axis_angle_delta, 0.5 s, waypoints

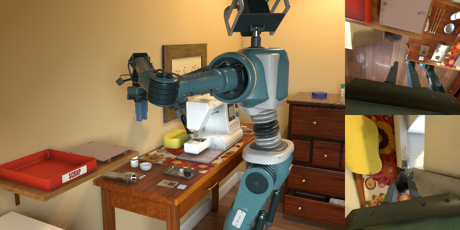R 512 -296 947, -29 -15 -94, -93 -17 32, 25. L 356 329 1098, 0 0 -100, -1 -100 0, 23. Base. Camera -393 1389 1382, 49 -85 -21, -87 -50 -2

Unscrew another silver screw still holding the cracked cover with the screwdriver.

right position: 0.0 0.0 -0.2; rotation: 0.29 0.15 0.94 63.0; gripper: 0.0
left position: 0.0 -0.1 0.0
base: 0.0 0.0 0.0
